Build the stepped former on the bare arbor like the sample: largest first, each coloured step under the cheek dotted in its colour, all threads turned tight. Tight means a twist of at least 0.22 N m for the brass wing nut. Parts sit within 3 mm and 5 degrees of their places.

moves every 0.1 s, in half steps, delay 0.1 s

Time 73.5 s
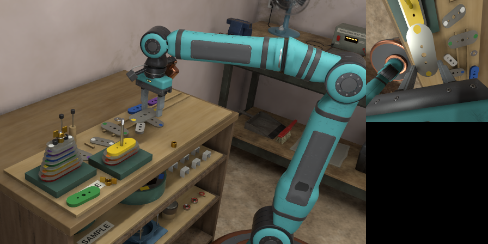C528 R489659559500600501421500561052

R442462411498494500500
R448488420498494500500
R457500432
R468506452500496502500
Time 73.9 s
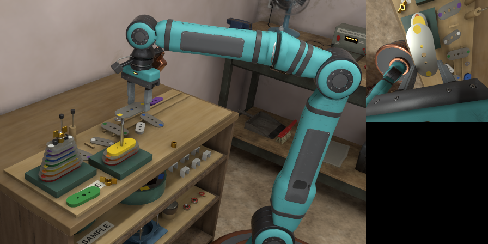C528 R479651545501600500419500559052

R478510467
R489510483
hold
R502500498498500500500
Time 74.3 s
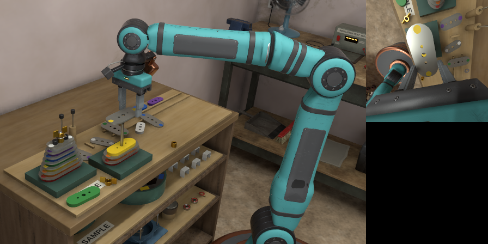C528 R475652539500600501418500557052

hold
hold
R502498500
R502500500
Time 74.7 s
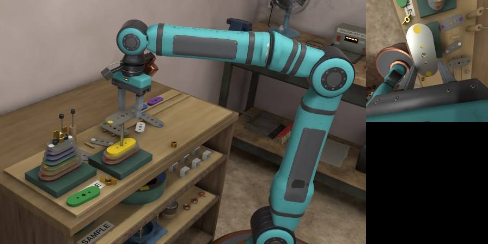C528 R475652538500600500418500557052

R504504500
R504508500
R504510500
R502508500
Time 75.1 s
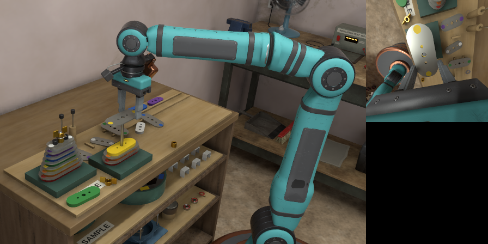C528 R475654538500600500418500557052

hold
hold
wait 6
R504502502
R506508502
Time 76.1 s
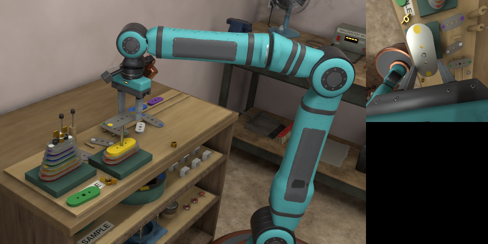C528 R475655538500600500418500557052

R504512502
R504514500
R502514500
R502512500
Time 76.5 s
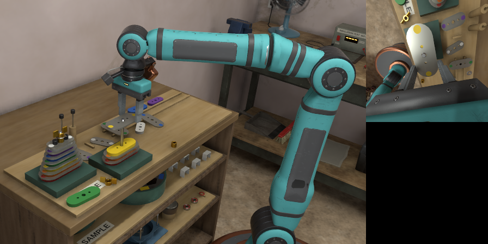C528 R475657539500600500418500557052

R502508500
hold
hold
hold
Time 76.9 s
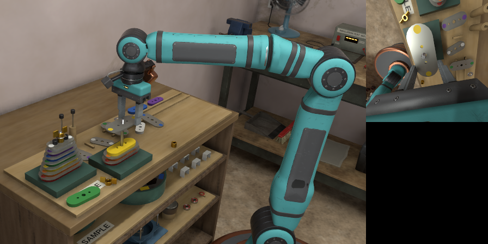C528 R475659539500600500418500557052

hold
R502518500
R502542500
R502570500
R502586500
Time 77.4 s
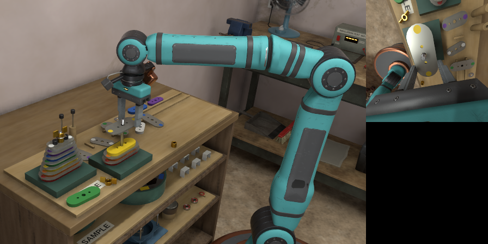C528 R475661539500600500418500557052

R504580500
R504564500
R504538500
R502518500500500500510
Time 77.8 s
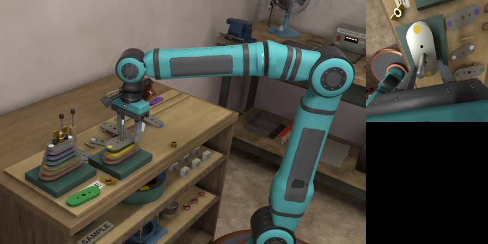C528 R475674539500600500418500557052

R502504500500500500508
hold
hold
hold
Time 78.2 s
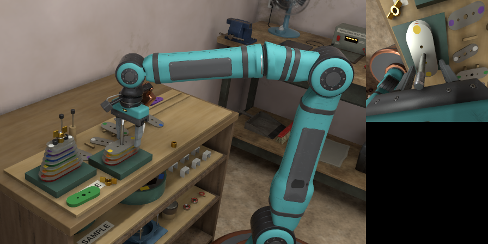C528 R475677538500600500418500557060

hold
R502478498
R500456494500500500487
R495422484
R491398470500502500500
R484378453500504500500
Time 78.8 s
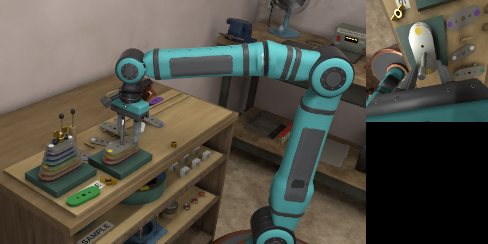C528 R474672538500600500418500557047

R479380437500506500500
R468428411500508500500
R459490390500510500500
R454546376500510500500
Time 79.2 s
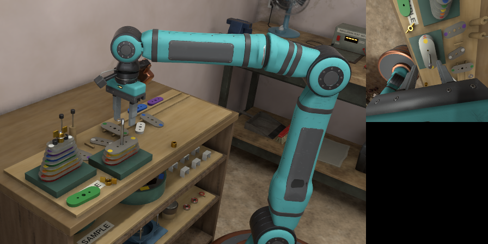C528 R471654529500600500420500560047

R452574372500510500500
R454586374498510502500
R456592380498510500500
R463596394498508502500
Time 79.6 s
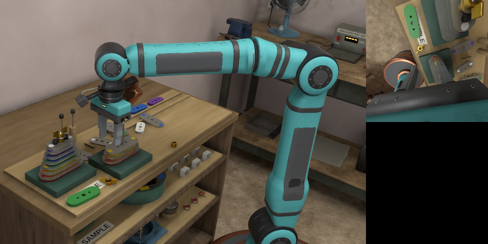C528 R463663509500600501423500564047

R470598413498506500500
R479586439
R486568461498504500500
R495540478
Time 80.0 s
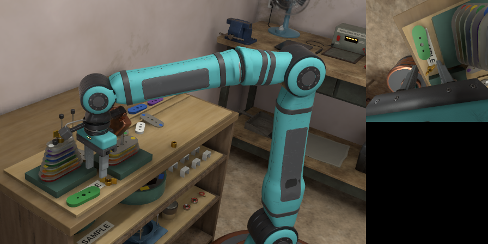C528 R457678494500600500426500567047

R500518490
hold
hold
R502518500
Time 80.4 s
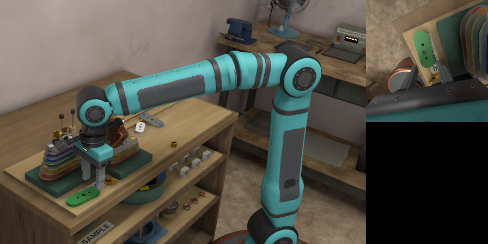C528 R456684491500600500427500568047

R502534502
R502544502
R504538502
R504524500
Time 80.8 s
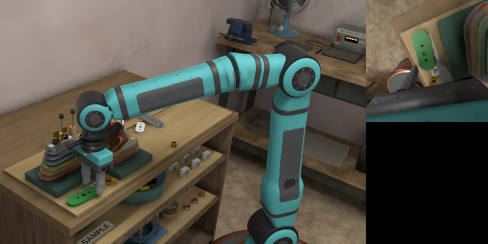C528 R456688491501600500427501568047

R504510500
R502502500
R502498500500498502483
hold
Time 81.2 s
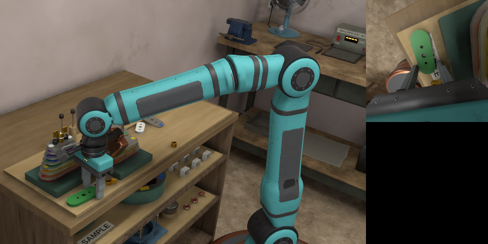C528 R456692491500600500427501568047

hold
R502496500500500500500
hold
R502496502500500500491
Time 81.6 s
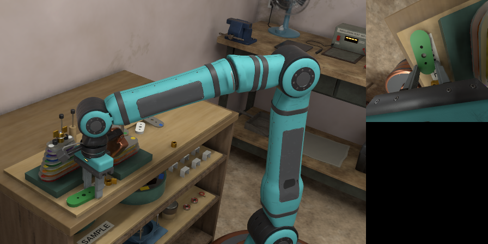C528 R456692491500600500426500567038

hold
hold
R502498500
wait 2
R504476502
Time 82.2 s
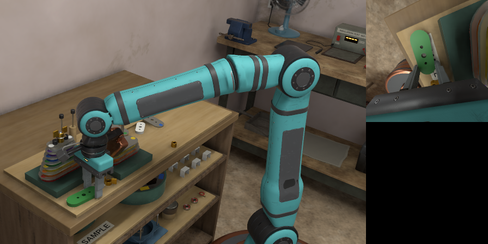C528 R456692491500600500426500567038

R506452508
R511418521
R518394537500498500500
R525378561500496500500
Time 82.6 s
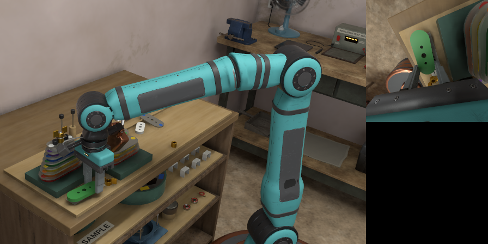C528 R456686492500600500426500567038

R536378582500492500500
R543382602500492500500
R548390614500490500500
R550398618502490500500
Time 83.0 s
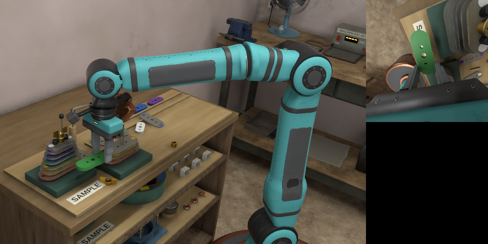C528 R461667504500600499424500565038

R550410616502490500500
R547432610502492500500
R545458604502492500500
R539480592
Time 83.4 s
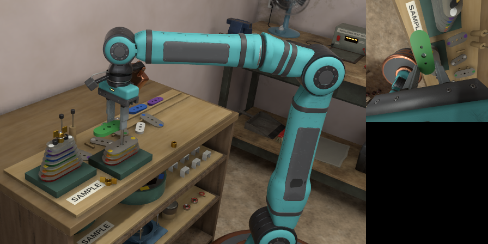C528 R468652522500600499420500561038

R534496578502494500500
R525506557
R518510539500496500500
R511508521
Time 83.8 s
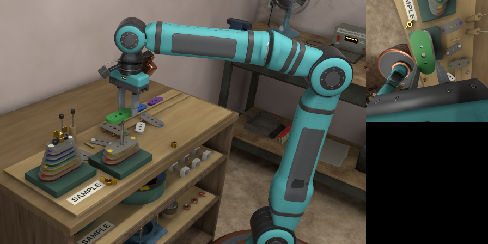C528 R474650536500600500419500558038

hold
hold
hold
hold
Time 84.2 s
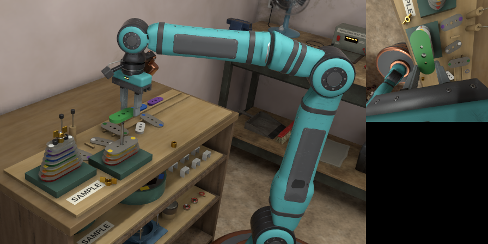C528 R475652539500600500418500557038

R500502498
R500508498
R500510498
R502510500
R504506500
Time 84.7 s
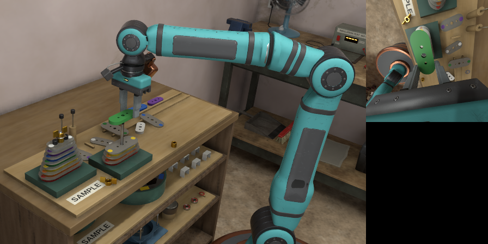C528 R474653538500600500418500557038

hold
hold
hold
R502502500
R502508500
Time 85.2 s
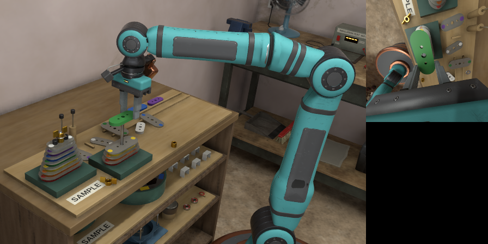C528 R475654538500600500418500557038

R502512500
R502514500
R504514500
R504514500
